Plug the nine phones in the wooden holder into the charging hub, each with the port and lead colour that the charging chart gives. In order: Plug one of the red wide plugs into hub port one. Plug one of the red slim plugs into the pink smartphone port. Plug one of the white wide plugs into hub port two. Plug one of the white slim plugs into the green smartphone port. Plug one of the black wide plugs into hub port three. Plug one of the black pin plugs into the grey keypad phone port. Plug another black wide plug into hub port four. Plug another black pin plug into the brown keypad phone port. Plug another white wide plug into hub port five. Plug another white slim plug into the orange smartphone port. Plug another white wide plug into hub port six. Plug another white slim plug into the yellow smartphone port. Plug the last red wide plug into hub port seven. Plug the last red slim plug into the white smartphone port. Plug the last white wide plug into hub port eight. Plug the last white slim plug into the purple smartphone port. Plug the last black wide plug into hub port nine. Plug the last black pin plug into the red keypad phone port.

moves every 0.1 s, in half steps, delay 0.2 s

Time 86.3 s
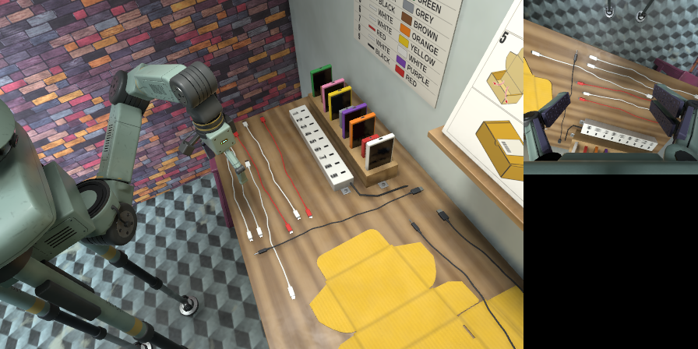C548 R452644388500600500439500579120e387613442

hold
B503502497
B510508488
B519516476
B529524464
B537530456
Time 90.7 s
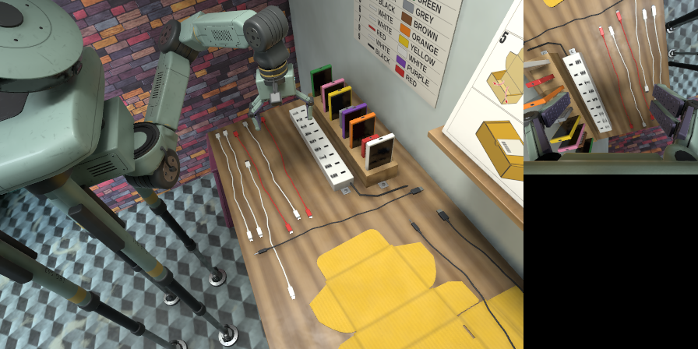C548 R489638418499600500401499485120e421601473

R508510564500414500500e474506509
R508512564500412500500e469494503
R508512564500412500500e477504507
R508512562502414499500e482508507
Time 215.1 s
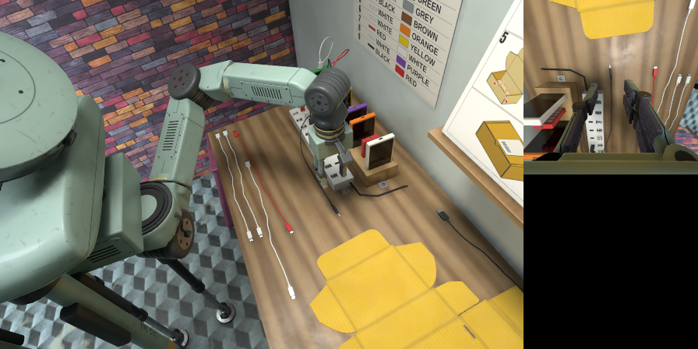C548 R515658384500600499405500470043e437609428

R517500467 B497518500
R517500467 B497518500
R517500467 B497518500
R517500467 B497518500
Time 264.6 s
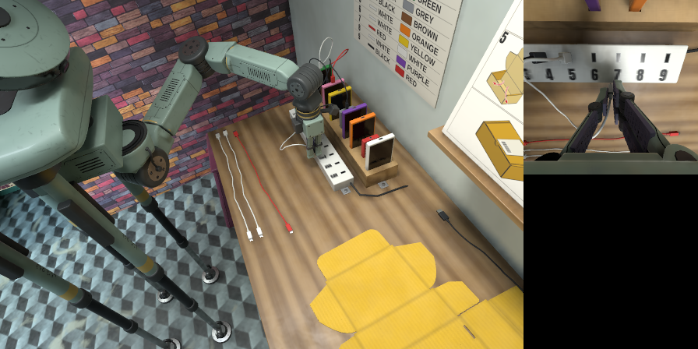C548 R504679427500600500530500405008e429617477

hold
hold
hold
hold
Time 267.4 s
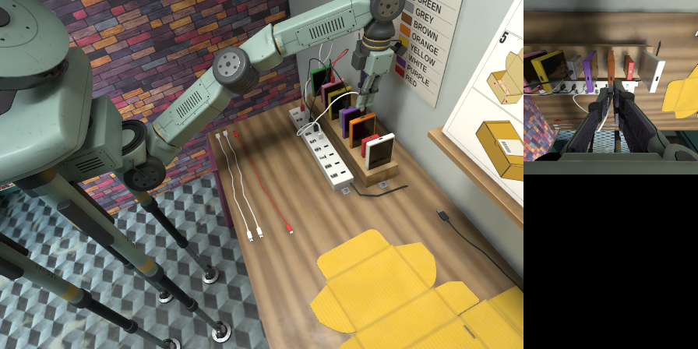C548 R542643432483598494530499405008e465607433

hold
R502518499502500499500
R504532499
R503526500
hold
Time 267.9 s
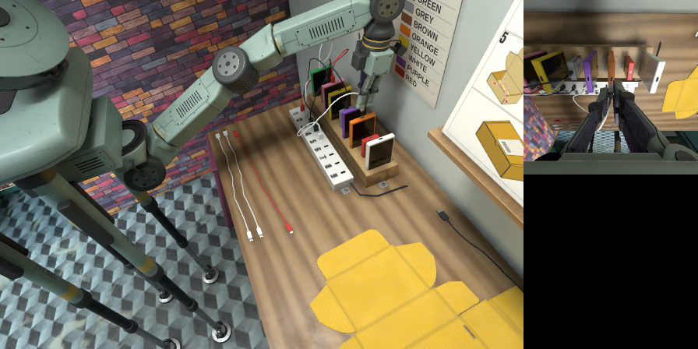C548 R542646432484599495530500405008e464607435

hold
hold
hold
R501504502
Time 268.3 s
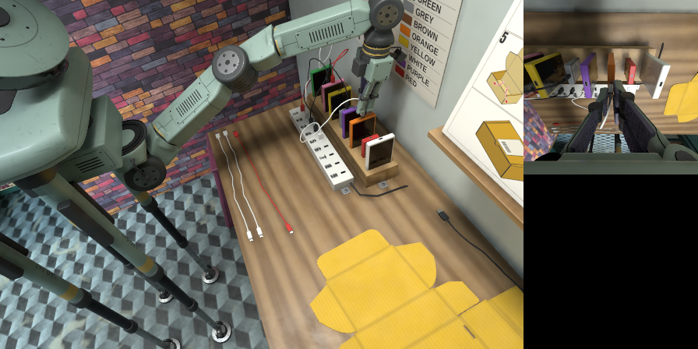C548 R542648432484599495530500405008e464607435

R500508500
R500512500
R500510500
R500514500
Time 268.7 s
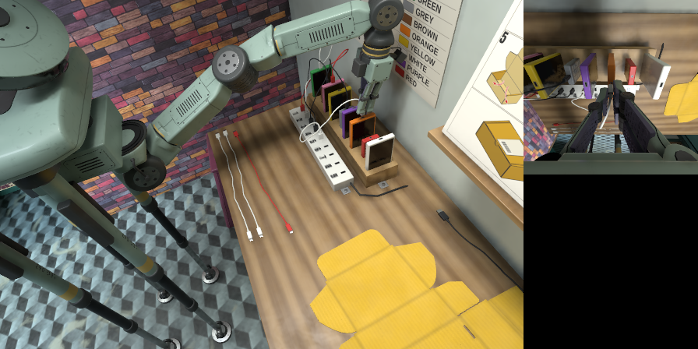C548 R542649432484599495530500405008e463607436

R500516500
R501520502
R501522502
R501522502
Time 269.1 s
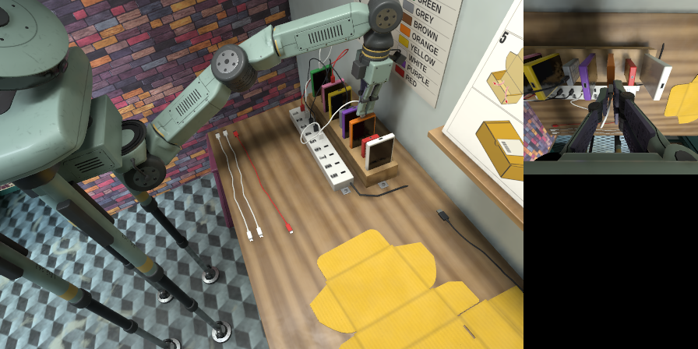C548 R542650432485599495530500405008e463608437

hold
R501502502
hold
hold
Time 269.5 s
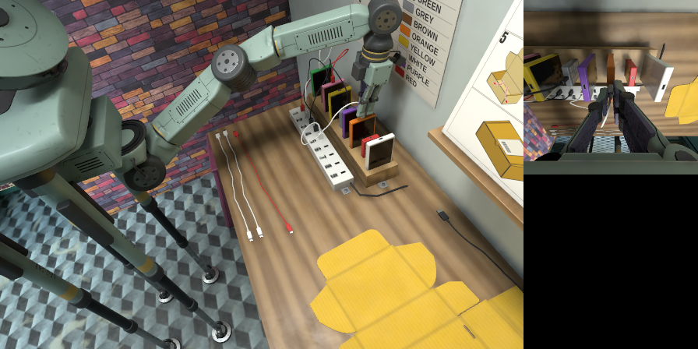C548 R542651432484599495530500405008e463608437

hold
hold
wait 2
R501502502500500500513
hold
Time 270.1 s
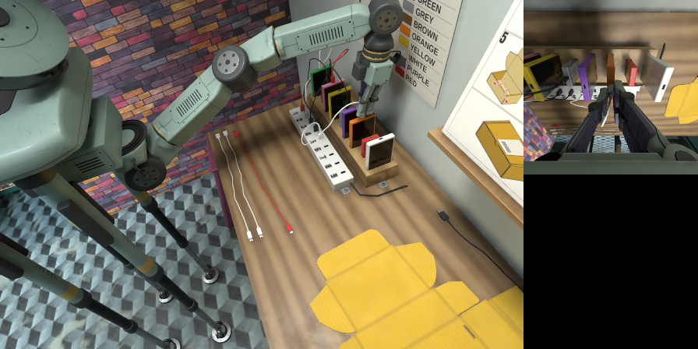C548 R542651432484599495530500405008e463608437

R500500500
hold
hold
hold
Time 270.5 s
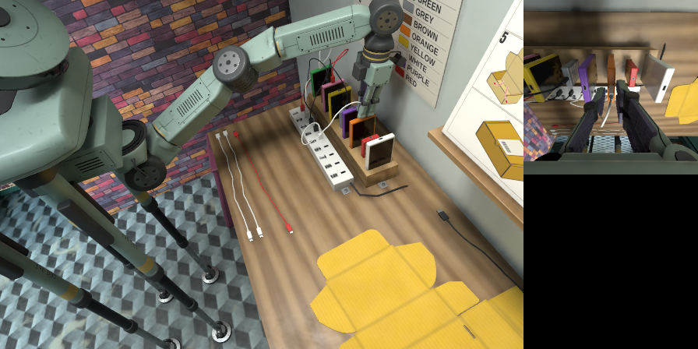C548 R542651432484599495530500405021e463608437

R504472502502500499500
R505444503503500495529
R491432508505494485500
R470434515509486477500
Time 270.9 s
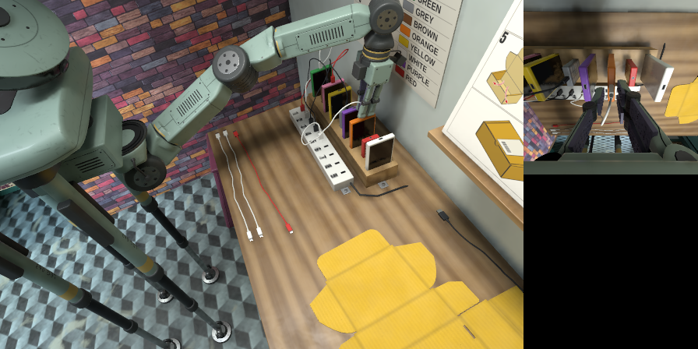C548 R543647432485599495530500405021e464607434

R444448524509476477500e401442597
R411478531505464488500e393474612
R383508544502452496500e382496621
R371520546498448501500e385518611
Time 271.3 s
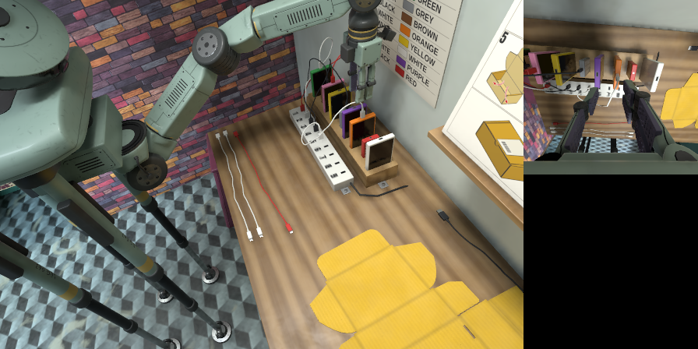C548 R535635436499600500542500409049e445596452

R364520547498444501500e386542607
R368518549498446501500e385536584
R368520549497446503500e382536571
R365520549497444503500e376530555
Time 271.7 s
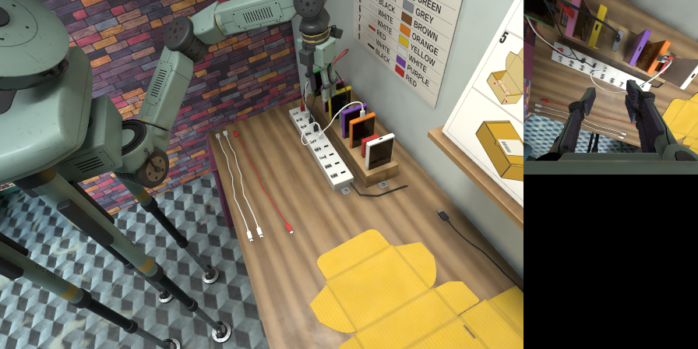C548 R508638446501600501572500431050e421600473

R368520549498446504500e369518538
R365522549498446504500e362510520
R369520546497446503500e365522515
R367522547498446501500e364526503
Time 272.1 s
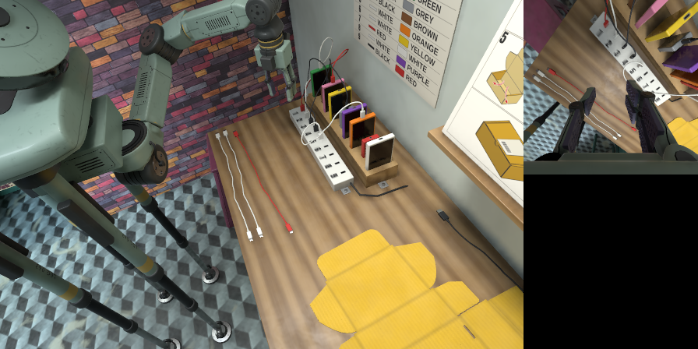C548 R481642456501600501593499464050e393604482

R368520549500446503500e362522489
R370520548498446504500
R371526546497448503500
R379540543498450501500
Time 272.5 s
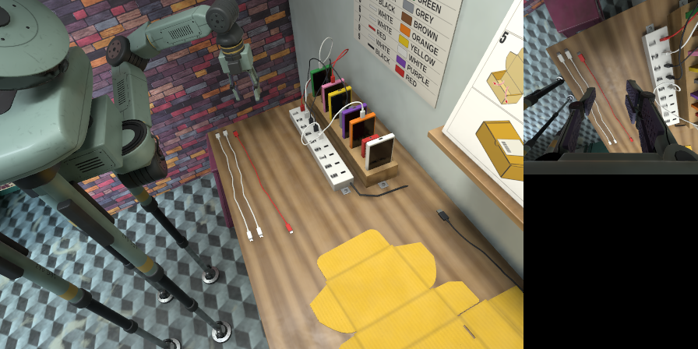C548 R454647467501600501600499502050e364610481

R395560537498458501500
R430586525500470503500
R463606515500484503500
R487616506e478558505
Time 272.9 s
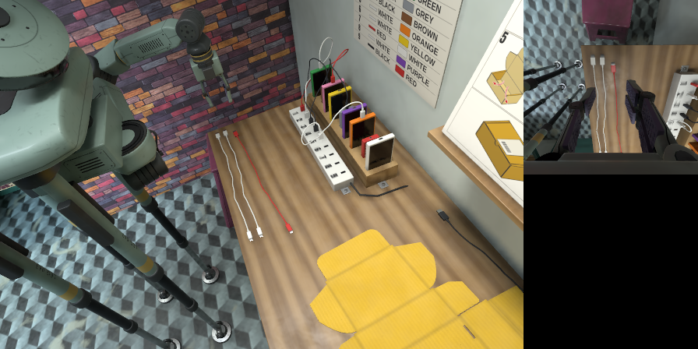C548 R430657475501600500594499535050e341618473

R496606501e491558511
R499586498
R499558498
R500526500
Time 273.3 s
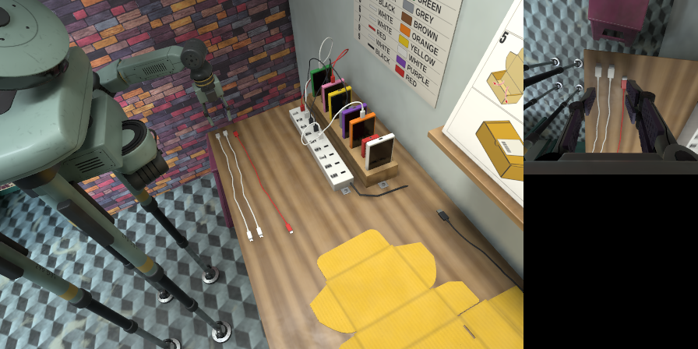C548 R428680477500600500592500539050e338629475

hold
hold
hold
hold
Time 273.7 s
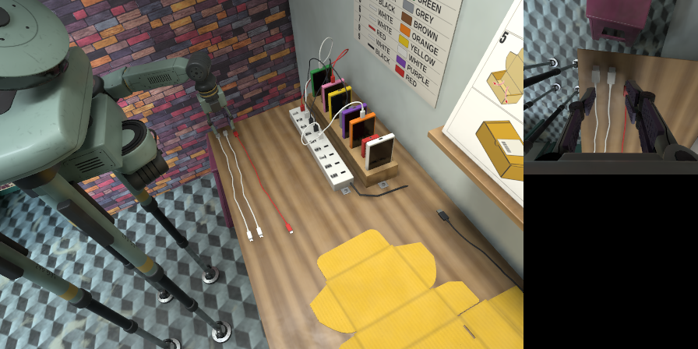C548 R427685477500600500592500539050e337630475

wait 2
R500512500500504500474
R501526502500510500500
R501530502499512498500
R501524502499512498500
R498516501
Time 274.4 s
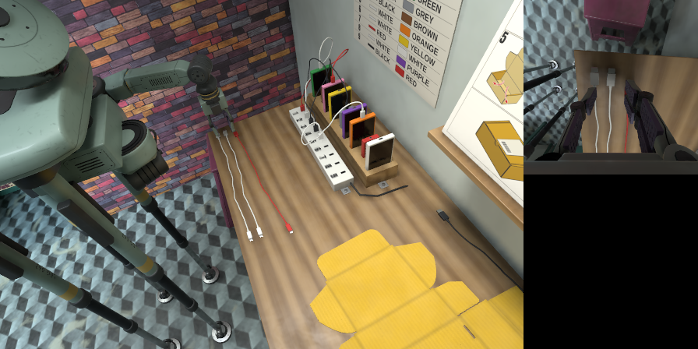C548 R428689477500600500594500533039e337633475

hold
R500500500
hold
hold
hold
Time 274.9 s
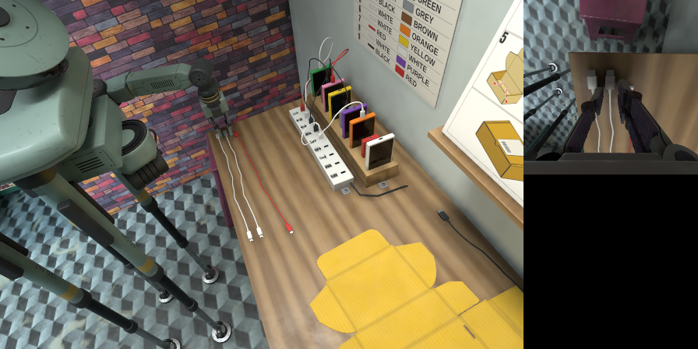C548 R428691477501600500595500531024e337634475

R500502500
R500506500
R500508500
R500510500
R500510500
R500510500
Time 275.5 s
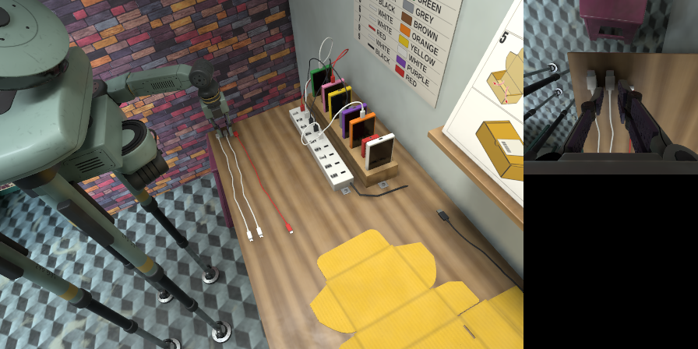C548 R428692477500600500595500531024e337635475

R500508500
hold
hold
hold
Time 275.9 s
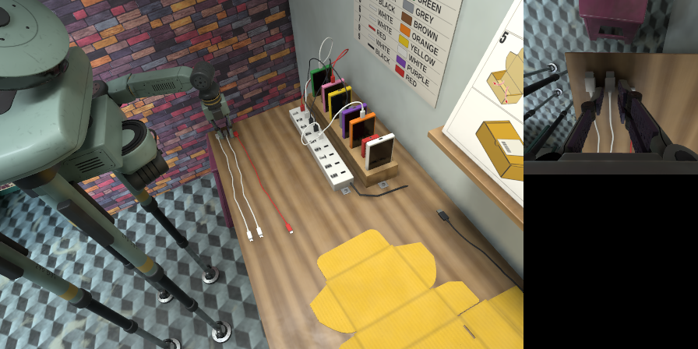C548 R428694477500600500595500531024e337635475

R500500500500500500488
hold
hold
hold
hold
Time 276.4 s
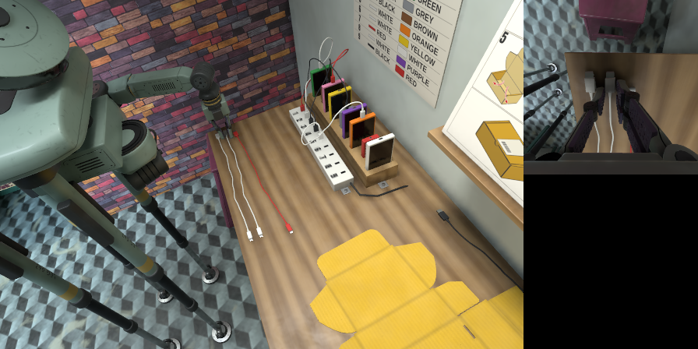C548 R428694477500600500595500531015e337635475

hold
R500500500500500500496
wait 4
Re502490499
Re502472496
Re501452492
R500498500e502448490
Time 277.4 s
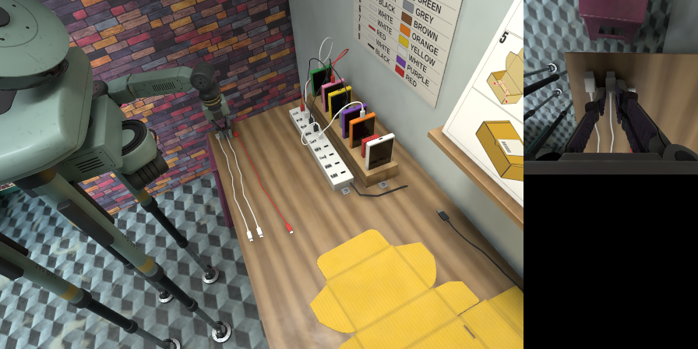C548 R428694477500600500595500531015e337633475

R500478500
R500450500e500482494
R498412501500500497500e494482490
R500382503503502495500
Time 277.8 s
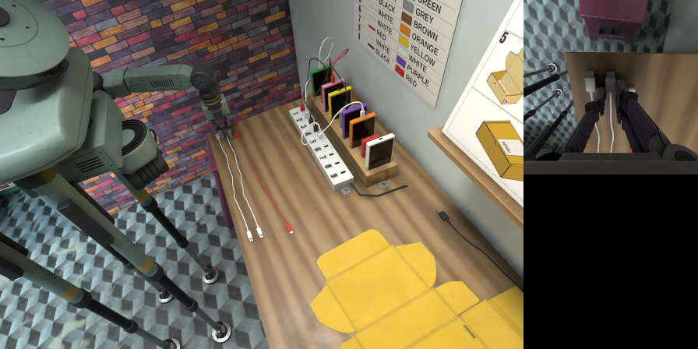C548 R428691477500600500595500531015e337625473

R501366502508506488500
R501360502510508481500
R501356502512510477500e478490477
R501354502513512476500e489508493
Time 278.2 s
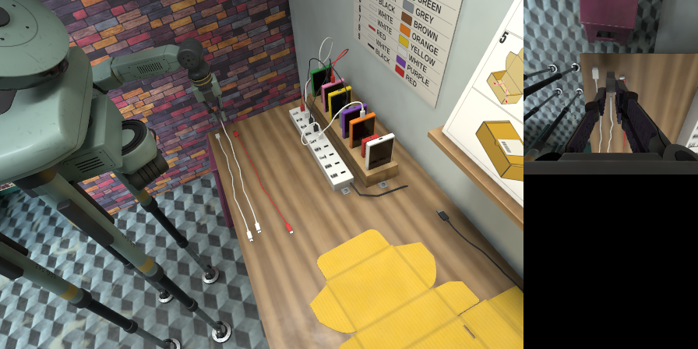C548 R428666477507600504596492528015e333618468

R501358502515512474500e494510500
R501358502515512471500e497500497
R503358500517514470500e507498505
R504358502520514468500e507496505
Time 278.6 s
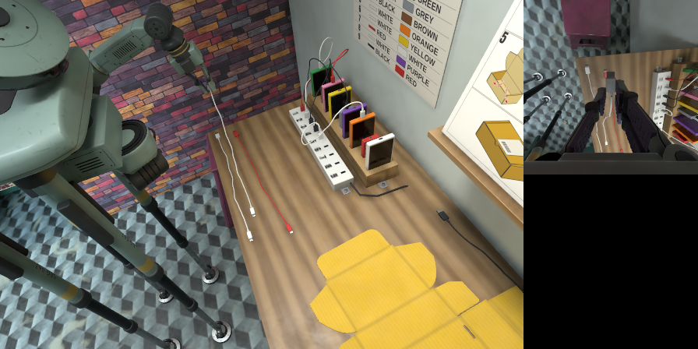C548 R428635477527596513594471518015e331618466

R503358503521516466500e507490502
R503354503523516462500e507490502
R503352500524518461500
R503354500524520461500
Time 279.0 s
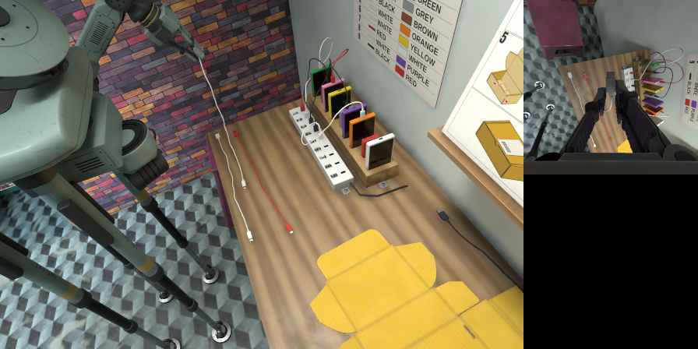C548 R428606478550584521586449503015e333616467

R516382476513518468500
R533416440499516477500
R547456410488514489500
R551484396480512498500e539468512
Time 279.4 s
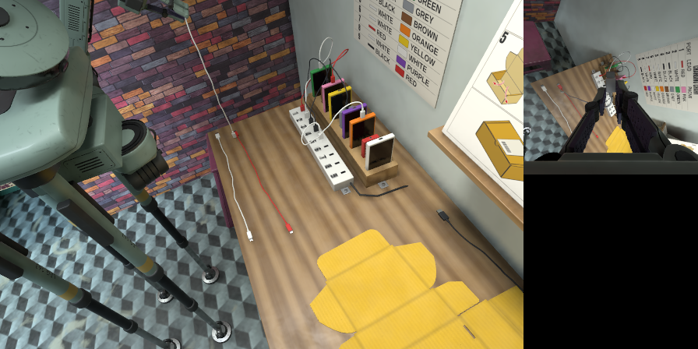C548 R431579474571567522570430486015e337611468

R554498391477512504500e563472528
R554504391475512505500e595484550
R554504391474512506500e627492563
R553502392475512508500e644492556
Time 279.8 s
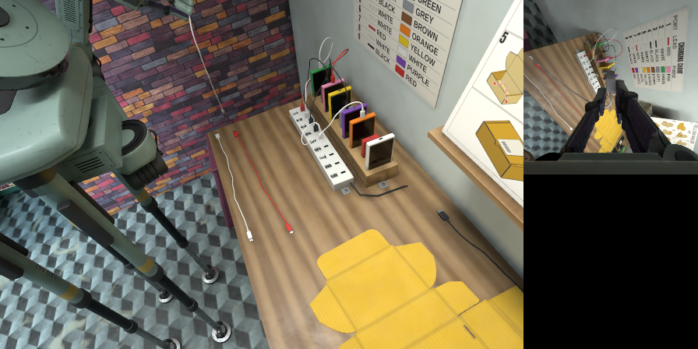C548 R441575452573568507569428490015e350605473

R556502390475512508500e650488541
R554502394477512507500e622482517
R551502391477512507500e605478503
R551502391477512509500e584472491
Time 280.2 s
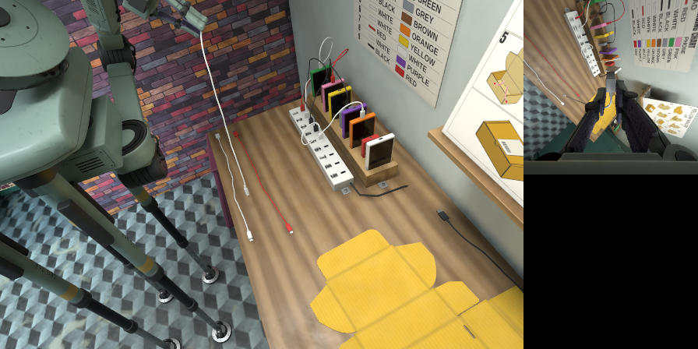C548 R452576429569572488572431497015e378602481

R553502389477512509500e571470484
R554502391477514509500e564470480
R551500391475514508500e563474478
R553500392475514508500e576480478
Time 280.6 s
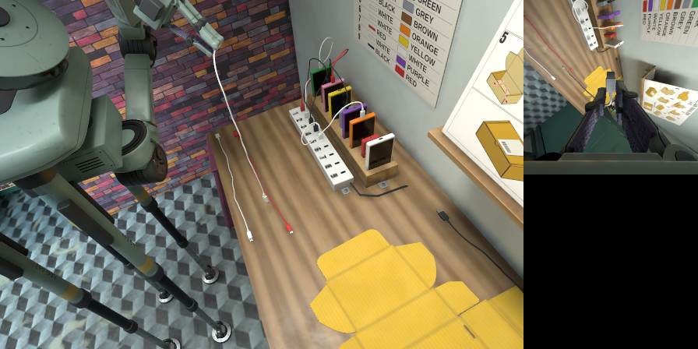C548 R462576406562573472577436501015e395596477

R554502391477514509500e597492475
R554502394477514509500e617504471
R554502394477512509500e614508464
R553500395477512509500e613514457
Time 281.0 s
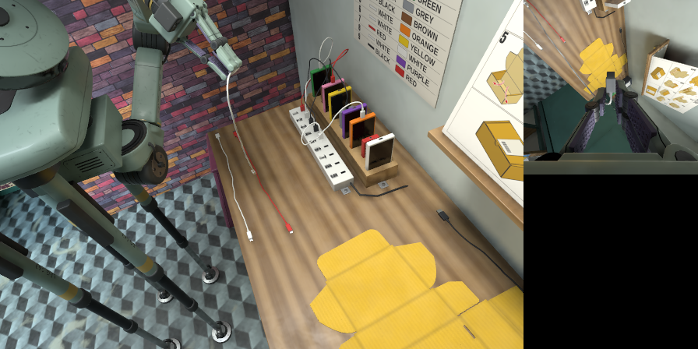C548 R473577383552572454582443503015e415593471

R554506394479514510500e610518451
R561516396482518513500e617530443
R561548430496518511500e597542454
R559586471512518511500e572546470
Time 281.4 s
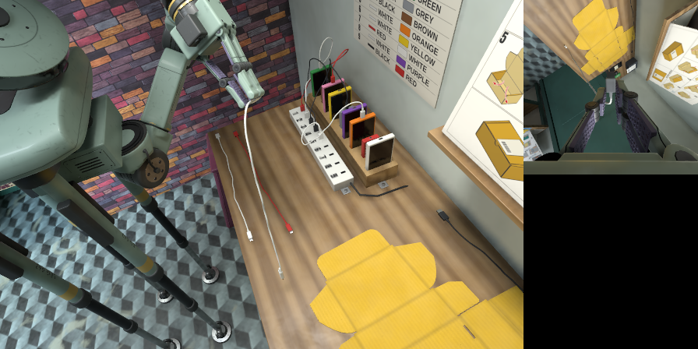C548 R483577361540568439587451502015e438596460

R548612522528516508500e534540497
R535620560538512505500e509532516
R524620577541512502500e495528525
R520622583542514503500e492526525
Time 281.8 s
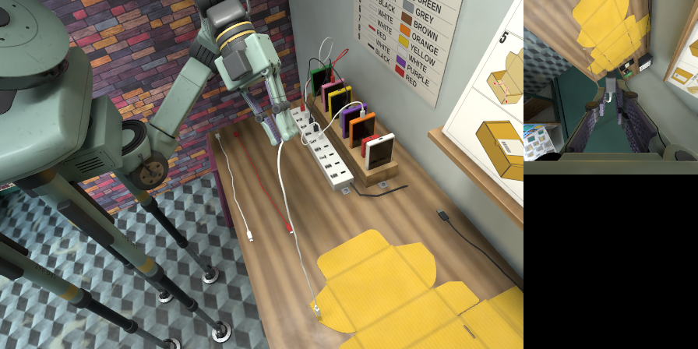C548 R494596357528577443590458486015e447604457

R518620579541520505500e497530521
R516620581539526506500e501542523
R515620582535534507500e494536524
R510616580532542507500
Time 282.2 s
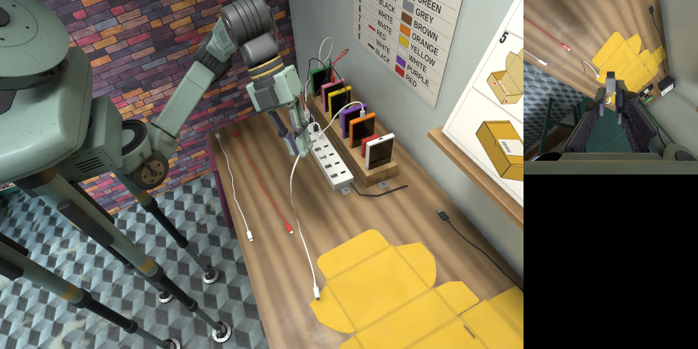C548 R499621374520591465587467464015e447612463

R506618579531552508500
R505618577528560508500e488532523
R505622580526564506500e485530523
R502618577527564504500e480518522
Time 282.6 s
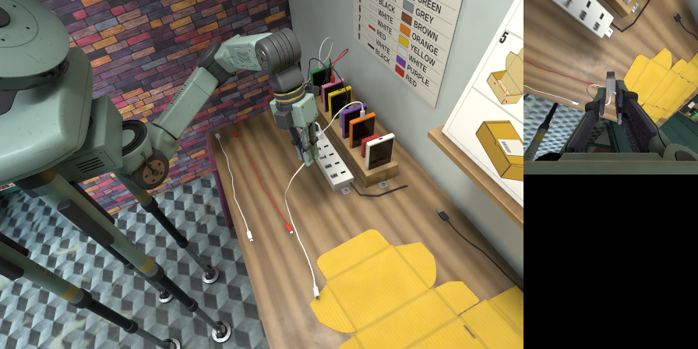C548 R501646390507598482570482431015e445621468

R502622561523554502500e483520520
R503620544516538500500e489532518
R502602524507522499500e493542516
R501578510
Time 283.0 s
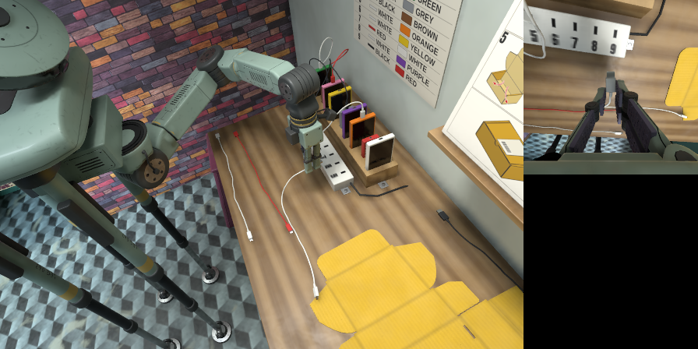C548 R502672405500600497537498407015e442626472

R500544500
R499518498
hold
hold
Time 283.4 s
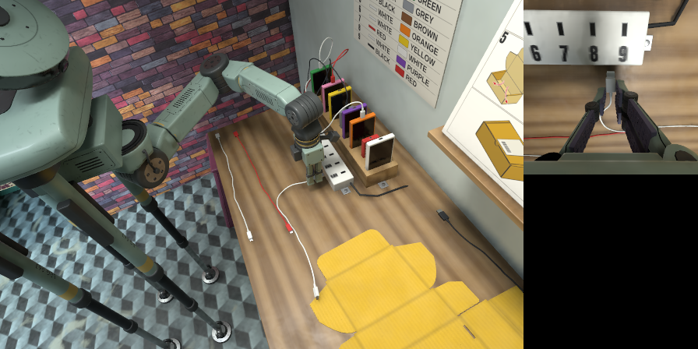C548 R502686407500600499531499405015e442632474

hold
hold
hold
hold
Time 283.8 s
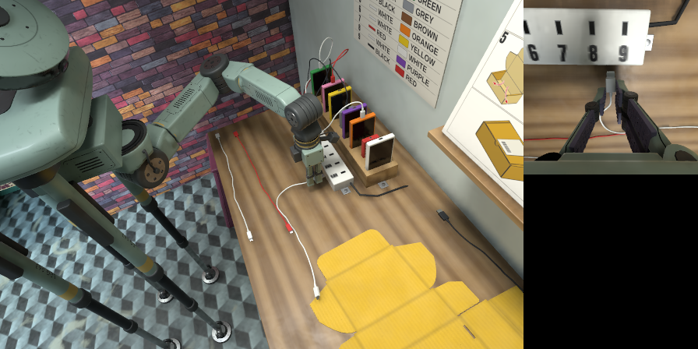C548 R502686407500600499531499405015e442632474

hold
hold
R508506504
R515510505
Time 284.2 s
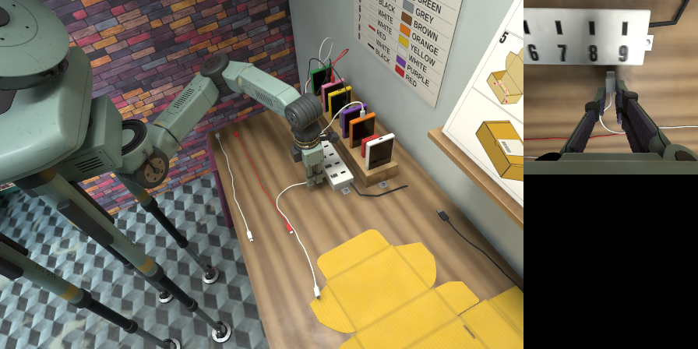C548 R502686407500600499531499405015e442632474

R517504504
R513496502502500499500
R510486502
R514482504
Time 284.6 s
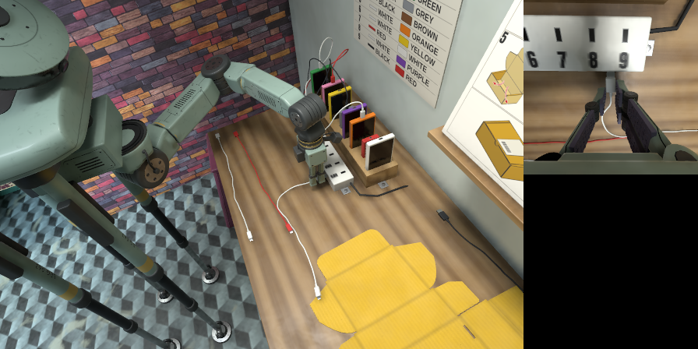C548 R504687407499600499531500405015e443632473

R516480507
R519482507
R522486507
R522488507
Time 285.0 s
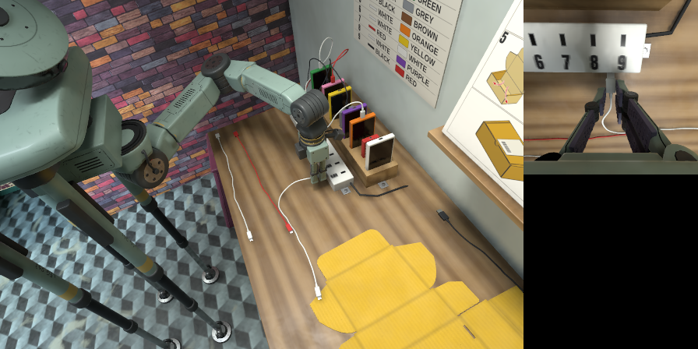C548 R506684408499600500530500405016e444630472

R522490507
R519494507
R512496505
R504498502502500499490
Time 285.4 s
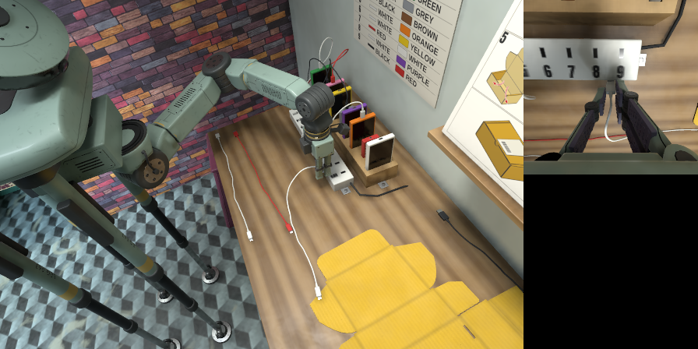C548 R510682409500600500531500405015e445629471

R497490500
R493482498
R493478498
R493480498
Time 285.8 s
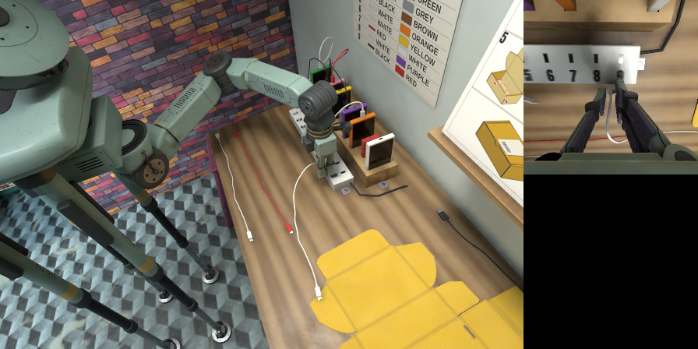C548 R510680409500600500531500405015e445628471

R496488498
hold
hold
hold
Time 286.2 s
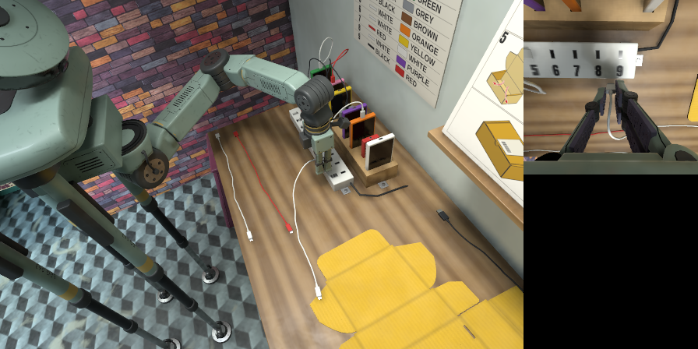C548 R509677409500600500531500405014e444626471

R493476498500502500500
R490454501500508500500
R495452515498532501500
R505468530500560503500
